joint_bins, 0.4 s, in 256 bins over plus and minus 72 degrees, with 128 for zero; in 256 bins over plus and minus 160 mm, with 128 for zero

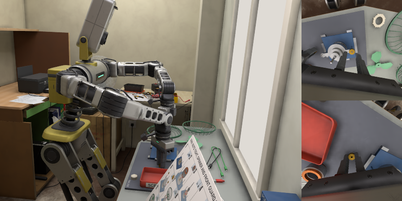R joints 86 39 -109 96 -96 69 -162, 447 -172 25, 0 0 -100, -66 75 0, 19. L joints 93 15 -101 89 -87 80 -126, 442 14 118, 0 0 -100, 34 94 0, 28. Torso joints 390. Base. Camera 544 -1234 579, -14 96 -25, 99 16 4

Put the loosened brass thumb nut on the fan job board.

128 128 128 128 128 128 128 32 122 127 124 126 123 123 128 65 128 128 128 128
